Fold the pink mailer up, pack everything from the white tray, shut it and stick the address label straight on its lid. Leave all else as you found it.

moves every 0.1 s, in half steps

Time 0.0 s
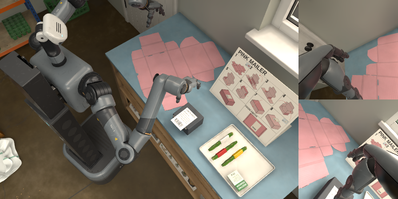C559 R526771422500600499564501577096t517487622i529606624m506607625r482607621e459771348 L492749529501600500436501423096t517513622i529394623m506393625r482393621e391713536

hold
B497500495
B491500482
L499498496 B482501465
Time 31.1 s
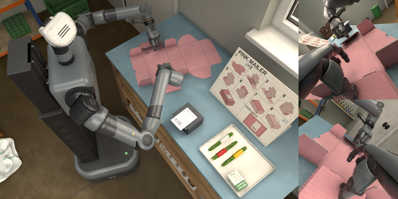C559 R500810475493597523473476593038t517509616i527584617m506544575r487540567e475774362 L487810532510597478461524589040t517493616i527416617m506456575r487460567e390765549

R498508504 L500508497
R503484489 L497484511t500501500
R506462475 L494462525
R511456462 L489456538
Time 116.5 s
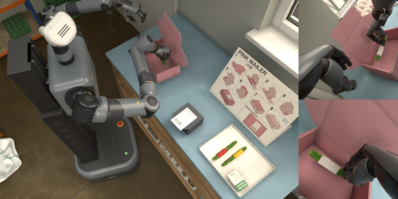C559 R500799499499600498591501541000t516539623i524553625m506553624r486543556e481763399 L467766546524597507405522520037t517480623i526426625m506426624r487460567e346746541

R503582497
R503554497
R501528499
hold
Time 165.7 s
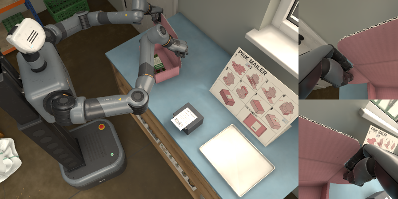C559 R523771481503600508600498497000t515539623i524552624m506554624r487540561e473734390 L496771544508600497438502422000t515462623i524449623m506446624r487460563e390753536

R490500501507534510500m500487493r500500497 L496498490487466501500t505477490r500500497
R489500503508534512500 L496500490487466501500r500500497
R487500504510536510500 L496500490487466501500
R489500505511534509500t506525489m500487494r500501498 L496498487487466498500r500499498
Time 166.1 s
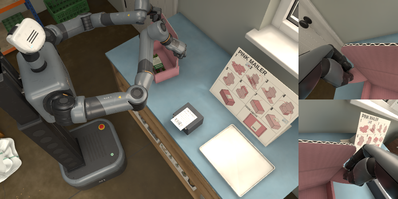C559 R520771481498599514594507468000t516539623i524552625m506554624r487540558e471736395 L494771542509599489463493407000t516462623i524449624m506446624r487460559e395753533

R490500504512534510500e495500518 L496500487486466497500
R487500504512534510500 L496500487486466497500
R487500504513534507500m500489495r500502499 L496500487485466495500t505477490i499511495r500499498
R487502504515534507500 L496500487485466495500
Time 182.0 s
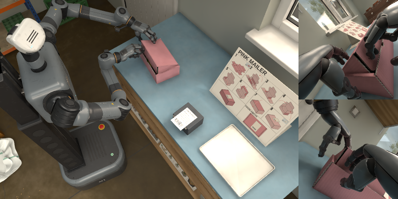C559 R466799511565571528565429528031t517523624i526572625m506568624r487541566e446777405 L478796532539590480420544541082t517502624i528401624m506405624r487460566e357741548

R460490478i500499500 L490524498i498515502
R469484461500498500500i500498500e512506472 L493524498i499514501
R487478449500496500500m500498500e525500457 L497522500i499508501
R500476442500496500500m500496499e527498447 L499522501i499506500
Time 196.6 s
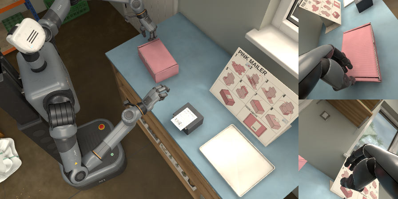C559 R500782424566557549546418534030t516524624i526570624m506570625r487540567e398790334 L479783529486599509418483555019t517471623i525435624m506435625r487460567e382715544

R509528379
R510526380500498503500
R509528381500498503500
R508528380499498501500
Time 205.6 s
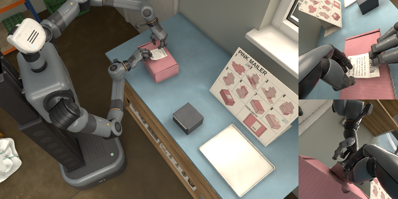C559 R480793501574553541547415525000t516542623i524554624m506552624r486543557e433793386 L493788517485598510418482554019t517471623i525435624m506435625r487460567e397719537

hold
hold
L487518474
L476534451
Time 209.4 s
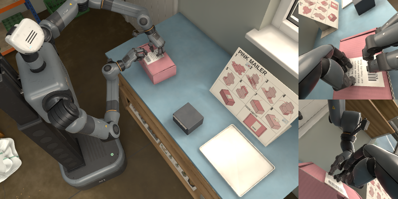C559 R473788498575553541546415525014t517532624i525562625m506562625r487540566e431794383 L490795510488599509417485554022t517472623i525433625m506434625r487460567e396721538

Li501492502
Li501493501
Li501493501m500495502
hold
R482496487 L497514503m500495502
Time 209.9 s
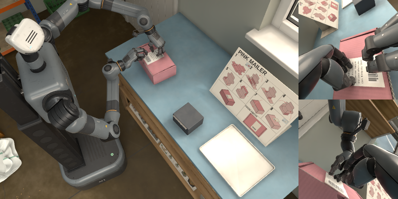C559 R473788498575553541546415525014t517532624i525562625m506562625r487540566e431794383 L490795510488599509417485554021t517472623i525433625m506435625r487460567e396721538

R450484467 L496496498501498504500i501493502
R455478449 L478486488501498504500i500495502
R483476439 L450482473m500498501
R502478435 L433490467i500506499m500503499
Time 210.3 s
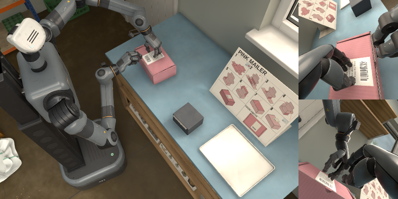C559 R466783486574553541546415525014t517532624i525562625m506562624r487540566e427796374 L483793506486599510417483553026t517472623i526428627m506430627r487460567e392717540

R507478435e509492439 L433502467i499507498m500505498
R509480437 L455514479
R510482438 L483524491i500503499e496496501
R509482437 L499520499
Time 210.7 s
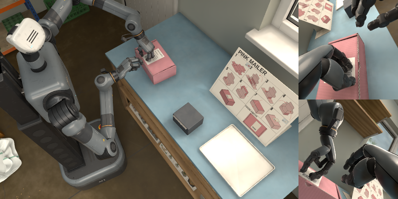C559 R468779472574553541546415526014t517532624i525562625m506562625r487540566e428794360 L475796502486599509417483553020t517472623i525435625m506435625r487460567e387714542

R509480437 L501510499
R505484456 L499508501
R502494484
R503500500 Li500498500m500499500
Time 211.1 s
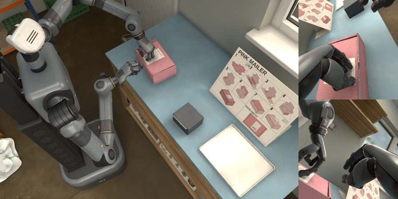C559 R468776464574553541546415525014t517532624i525562625m506562625r487540566e428792351 L475796502486599509417483553019t517472623i525436624m506436624r487460567e387714542

hold
hold
Li500498501
R500500500 Lm500498501
R496498498 Li500497501
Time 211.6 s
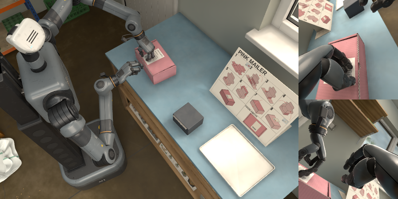C559 R468776464575553541546415525014t517532624i525562625m506562625r487540566e428792351 L475796502486599509417483553019t517472623i525436624m506435624r487460567e387714542

Li500497501
hold
hold
R503498494t500496500i500504500m500504500 L499480501t500505500i501492501m500493501
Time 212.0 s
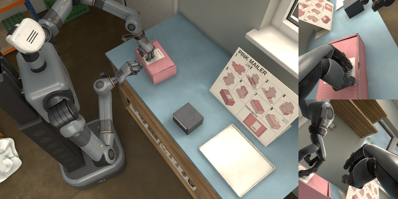C559 R468776464575553541546415525014t517532624i525562625m506562624r487540566e427792351 L475796502486599509417483553020t517472623i525435625m506434625r487460567e387714542

R503494489t500490500i501510500m500509500 L496454507t500510500i501484501m500486501
R500490486t500485500i501515500m500514500 L477444528t500515500i502484500m500484500
R499490484t500483500i502517500m500517500 L453450550t500516500i501486499m500486499
R500490486t500485500i501514500m500515500 L443454562i501493499
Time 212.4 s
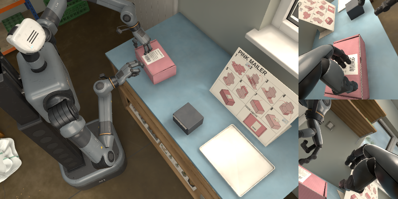C559 R468774461574553541546415525047t517516624i526579625m506579625r487540566e427791349 L468784510486599510417483553054t517487624i527416625m506417625r487460567e378710544

R502490487i501509500 L442458566
R503492486 L443460565m500499500
R503492486 L444458564
R503490486e506492489 L444456564
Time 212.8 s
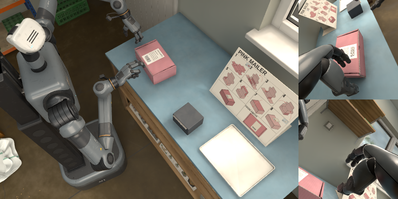C559 R469772458574553541546415525060t517509624i527585625m506585624r487540566e427790346 L455775524486599510417483553060t517491624i527415624m506415624r487460567e361707547

R502492487e507490487 L447460561
R500496492 L469476537
L490492512
hold
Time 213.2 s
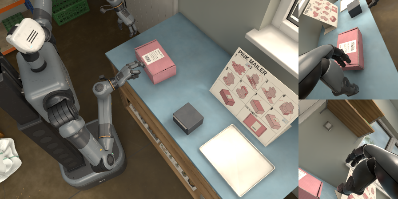C559 R469771456574553541546415525060t517508624i527585625m506585624r487540566e428789344 L449771531486599510417483553060t517492624i527415624m506415624r487460567e352706546

hold
hold
hold
hold
R499498499
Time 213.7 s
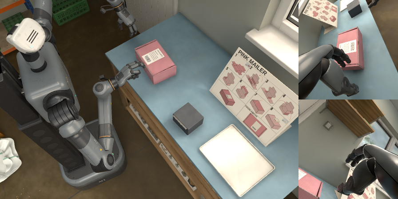C559 R469771456575553541546415525060t517508624i527585625m506585624r487540566e428789344 L449771531485598510417483553060t517492624i527415624m506415624r487460567e353706546

hold
hold
hold
hold
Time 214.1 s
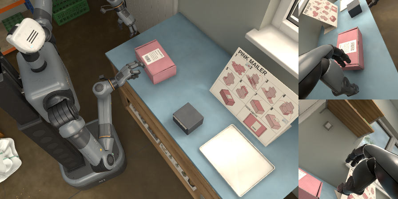C559 R469771456574553541546415525060t517508624i527585625m506585624r487540566e428789344 L449771531485598510417482553060t517492624i527415624m506415624r487460567e353706546

hold
hold
hold
hold
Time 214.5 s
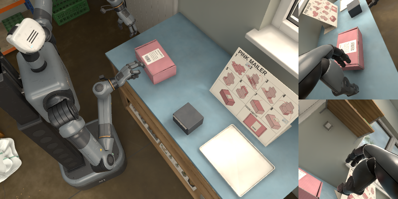C559 R469771456574553541546415525060t517508624i527585625m506585624r487540566e428789344 L450771531485598510417482553060t517492624i527415624m506415624r487460567e353706546

done
